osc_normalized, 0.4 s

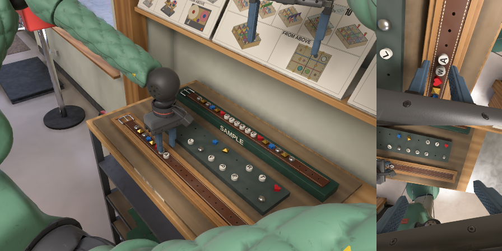R 508 -390 460, 0 0 -100, 0 -100 0, 110. L 533 -105 71, 0 0 -100, -90 43 0, 33. Camera -80 -501 683, 71 37 -59, 47 -88 1

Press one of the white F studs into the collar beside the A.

[0.001, 0.002, 0.000, 0.000, 0.000, 0.000, -1.00, 0.383, 0.207, 0.045, 0.000, 0.003, -0.194, 0.41]
